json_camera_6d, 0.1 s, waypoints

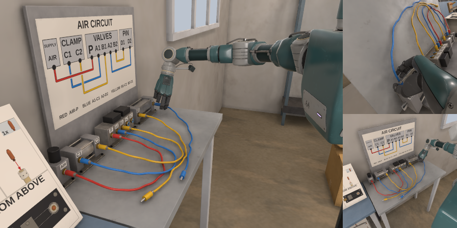R -36 -44 1225, -23 75 62, -5 63 -77, 21, tips 15 29 124, 24 64 126, 6 65 125, -10 40 66, -21 39 59. Base. Camera 454, 0 -93 -37
{"arm": {"position": [-0.036, -0.044, 1.225], "rotation": [0.971, 0.213, 0.109, -0.051, 0.631, -0.774], "gripper": 0.021, "thumb": [0.015, 0.029, 0.124], "index": [0.024, 0.064, 0.126], "middle": [0.006, 0.065, 0.125], "ring": [-0.010, 0.040, 0.066], "little": [-0.021, 0.039, 0.059]}, "base": [0.000, 0.000, 0.000]}

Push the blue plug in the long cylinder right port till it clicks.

{"arm": {"position": [-0.036, -0.044, 1.226], "rotation": [0.971, 0.217, 0.098, -0.062, 0.629, -0.775], "gripper": 0.012, "thumb": [0.015, 0.033, 0.124], "index": [0.024, 0.058, 0.126], "middle": [0.006, 0.060, 0.125], "ring": [-0.010, 0.040, 0.066], "little": [-0.021, 0.039, 0.059]}, "base": [0.000, 0.000, 0.001]}
